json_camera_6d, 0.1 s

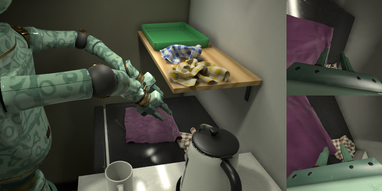R 95 85 1033, 71 53 47, 71 -53 -47, 38. L 70 2 1179, 70 57 43, 70 -67 -25, 38. Base. Camera 679, -1 -87 -48
{"right": {"position": [0.095, 0.085, 1.033], "rotation": [0.001, -0.660, 0.752, 0.708, -0.530, -0.466], "gripper": 0.038}, "left": {"position": [0.070, 0.002, 1.179], "rotation": [-0.141, -0.476, 0.868, 0.698, -0.670, -0.254], "gripper": 0.038}, "base": [0.000, 0.000, 0.000]}

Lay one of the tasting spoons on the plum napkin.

{"right": {"position": [0.070, 0.083, 1.027], "rotation": [-0.012, -0.659, 0.752, 0.723, -0.525, -0.449], "gripper": 0.043}, "left": {"position": [0.046, 0.001, 1.174], "rotation": [-0.141, -0.471, 0.871, 0.716, -0.656, -0.239], "gripper": 0.043}, "base": [0.000, 0.000, 0.000]}
